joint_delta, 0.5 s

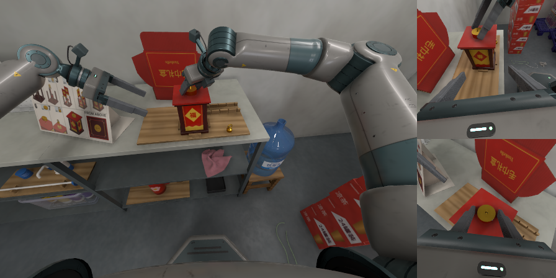R joints 100 24 -86 108 -115 67 57, 681 56 1056, 57 40 -71, 57 -82 0, 67. L joints 76 63 -59 107 -65 66 -33, 608 237 1043, 23 -73 -64, -96 -29 0, 128. Torso joints 626. Base. Camera 134 -1 1349, 67 -2 -74, -3 -100 0

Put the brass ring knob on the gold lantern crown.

R513551522525568482414501 L501500500501499500501500 B500500500
